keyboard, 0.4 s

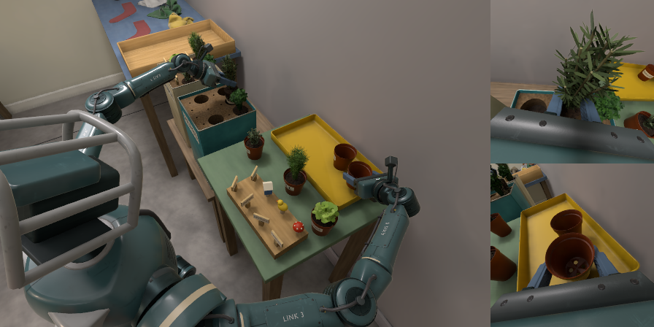R 325 712 561, -21 50 84, 97 3 22, 66. L -82 605 958, 81 54 25, 30 -1 -95, 28. Base. Camera 770, -4 75 66, 100 5 0

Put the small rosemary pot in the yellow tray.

R> f1 x5 L> f7 x3
